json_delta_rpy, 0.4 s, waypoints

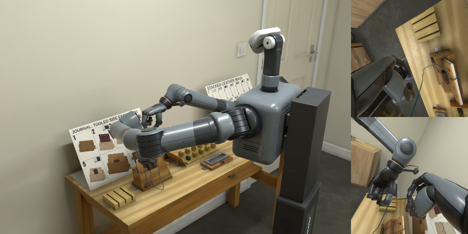R 550 100 293, -1 35 -94, 54 79 29, 0, tips 17 39 107, 24 51 109, 6 44 69, -13 41 61. L 496 143 197, -11 -81 -58, 34 -58 74, 5, tips 17 -31 107, 25 -61 110, 6 -44 75, -13 -40 67. Base. Camera -459 1385 1058, 51 -76 -39, -83 -56 1

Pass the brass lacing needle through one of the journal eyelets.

{"right": {"position": {"x": 6.5, "y": -11.8, "z": -97.8}, "rotation": {"roll": 1.0, "pitch": 4.7, "yaw": 0.6}, "thumb": {"thumb_x": 1.3, "thumb_y": 3.0, "thumb_z": -1.0}, "index": {"index_x": -1.0, "index_y": -4.0, "index_z": -3.0}, "middle": {"middle_x": 0.0, "middle_y": 0.0, "middle_z": 0.1}, "ring": {"ring_x": 0.0, "ring_y": 0.0, "ring_z": 0.1}}, "left": {"position": {"x": 11.1, "y": -23.6, "z": -17.8}, "thumb": {"thumb_x": 0.1, "thumb_y": -0.3, "thumb_z": 0.0}, "index": {"index_x": 0.2, "index_y": 0.0, "index_z": 0.0}, "middle": {"middle_x": 0.0, "middle_y": 0.0, "middle_z": 0.1}, "ring": {"ring_x": 0.0, "ring_y": 0.0, "ring_z": 0.1}}}
